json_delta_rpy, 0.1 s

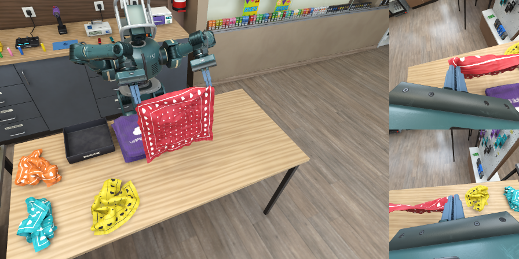R 640 -164 487, 70 -1 -71, 9 -99 10, 2. L 637 165 485, 71 0 -70, -33 -88 -33, 2. Base. Camera 1398 -304 1102, -61 33 -72, 42 90 6

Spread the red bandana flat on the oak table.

{"right": {"grip": 0.00}, "left": {"grip": 0.00}, "base": {"forward": -0.7, "left": 10.7, "turn_left": 0.0}}
